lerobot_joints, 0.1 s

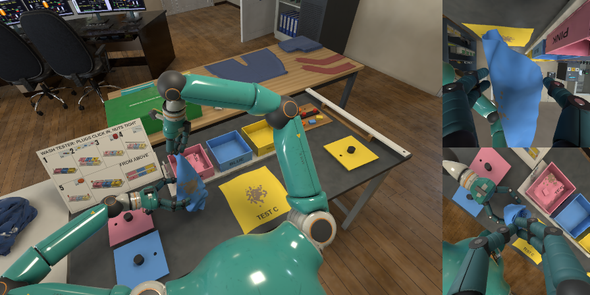R joints 164 45 -81 77 128 -100 120, 436 27 354, 13 14 -98, 70 -72 -1, 0, tips 0 -7 144, 12 6 145, -12 7 146. L joints 122 95 -92 127 -5 31 6, 425 61 163, 1 -95 -31, 100 1 0, 91, tips 0 55 145, 12 -53 147, -12 -53 147. Torso joints 336. Base. Camera -85 67 850, 66 -24 -71, -42 -90 -9
{"right_j1.pos": 164.4, "right_j2.pos": 45.0, "right_j3.pos": -81.2, "right_j4.pos": 76.9, "right_j5.pos": 127.5, "right_j6.pos": -100.0, "right_j7.pos": 120.0, "right_grip.pos": 0, "right_thumb_x.pos": 0.0, "right_thumb_y.pos": -6.5, "right_thumb_z.pos": 143.6, "right_index_x.pos": 11.5, "right_index_y.pos": 6.4, "right_index_z.pos": 145.0, "right_middle_x.pos": -11.5, "right_middle_y.pos": 7.4, "right_middle_z.pos": 145.6, "left_j1.pos": 122.2, "left_j2.pos": 94.7, "left_j3.pos": -92.3, "left_j4.pos": 127.3, "left_j5.pos": -5.2, "left_j6.pos": 31.0, "left_j7.pos": 5.5, "left_grip.pos": 72, "left_thumb_x.pos": 0.0, "left_thumb_y.pos": 54.6, "left_thumb_z.pos": 145.4, "left_index_x.pos": 11.5, "left_index_y.pos": -53.3, "left_index_z.pos": 146.6, "left_middle_x.pos": -11.5, "left_middle_y.pos": -53.1, "left_middle_z.pos": 146.5, "t1.pos": 336.4, "forward.pos": 0.0, "left.pos": 0.0, "turn_left.pos": 0.0}

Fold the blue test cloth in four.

{"right_j1.pos": 164.4, "right_j2.pos": 45.0, "right_j3.pos": -81.2, "right_j4.pos": 76.9, "right_j5.pos": 127.5, "right_j6.pos": -100.0, "right_j7.pos": 120.0, "right_grip.pos": 0, "right_thumb_x.pos": 0.0, "right_thumb_y.pos": -0.3, "right_thumb_z.pos": 140.6, "right_index_x.pos": 11.5, "right_index_y.pos": 1.5, "right_index_z.pos": 142.8, "right_middle_x.pos": -11.5, "right_middle_y.pos": 1.5, "right_middle_z.pos": 143.2, "left_j1.pos": 122.2, "left_j2.pos": 94.7, "left_j3.pos": -92.3, "left_j4.pos": 127.3, "left_j5.pos": -5.3, "left_j6.pos": 30.9, "left_j7.pos": 5.5, "left_grip.pos": 70, "left_thumb_x.pos": 0.0, "left_thumb_y.pos": 51.6, "left_thumb_z.pos": 145.4, "left_index_x.pos": 11.5, "left_index_y.pos": -52.0, "left_index_z.pos": 146.6, "left_middle_x.pos": -11.5, "left_middle_y.pos": -51.1, "left_middle_z.pos": 146.5, "t1.pos": 336.5, "forward.pos": 0.0, "left.pos": 0.0, "turn_left.pos": 0.0}
